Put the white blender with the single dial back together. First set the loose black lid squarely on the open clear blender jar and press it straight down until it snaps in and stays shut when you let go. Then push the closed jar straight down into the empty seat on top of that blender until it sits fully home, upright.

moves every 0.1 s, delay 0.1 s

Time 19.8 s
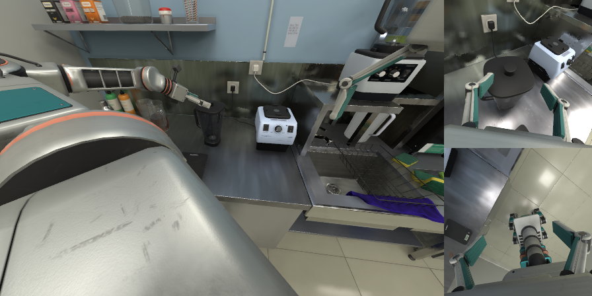C540 R566534298500600500562500421144e599487222 L474577431567552554562501422116e381525333

L497532481508487489500e505475497
L501530491505487494500e517470516
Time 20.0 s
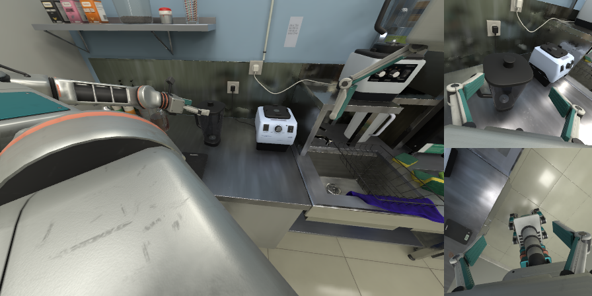C540 R566534298500600500562500421144e599487222 L472583426567541561567500426144e377526326

L501531496504486496500e519481524
L502538502503482497500e523496536
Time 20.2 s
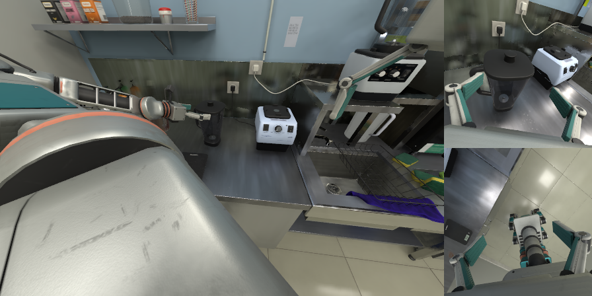C540 R566534298500600500562500421144e599487222 L472588424564537567573500431144e379520328

L504546507503477498500
L506548509502477500500
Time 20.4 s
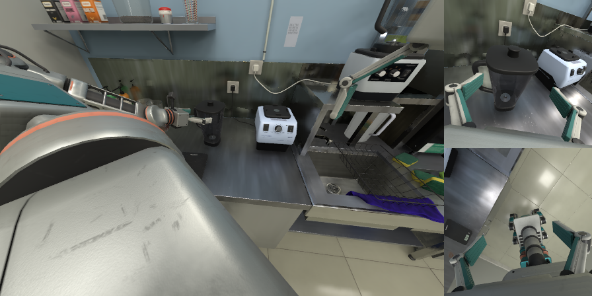C540 R566533298500600500562500421144e599486222 L473593424558534574579499439144e382518333

L505541509501480501500
L503526506500487501500
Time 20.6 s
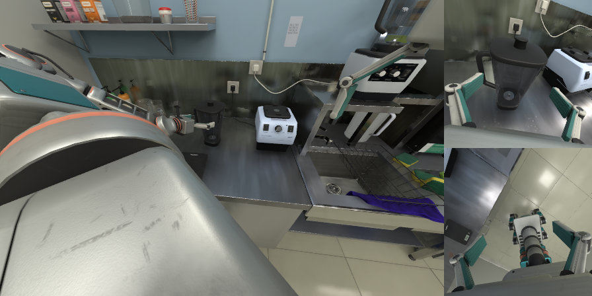C540 R566533298500600500562500421144e598486222 L474602426547534581587500450144e387522341

L501512503
hold
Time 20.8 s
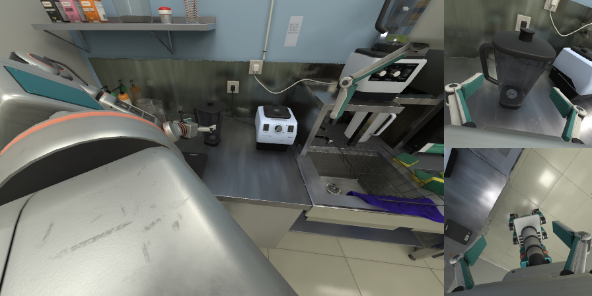C540 R566533298500600500562500421144e599486222 L474606427541534585590500456144e390526346

hold
hold
